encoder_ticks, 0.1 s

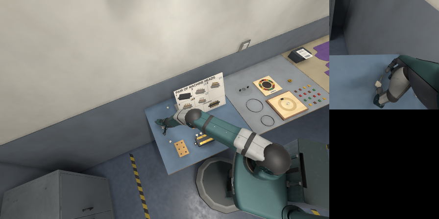R joints 22 92 61 -11 -3, 662 -224 12, -1 -3 -100, 95 -32 0, 32, tips 15 14 110, 16 79 110, 6 43 74. Torso joints 969. Base. Camera 337 203 1205, 25 -43 -87, -95 -29 -13
2294,3098,2745,1926,2009,32,15,14,110,16,79,110,6,43,74,969,0,0,2048

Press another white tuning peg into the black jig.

2294,3120,2719,1929,2013,34,15,13,110,15,80,110,6,44,74,969,0,0,2048
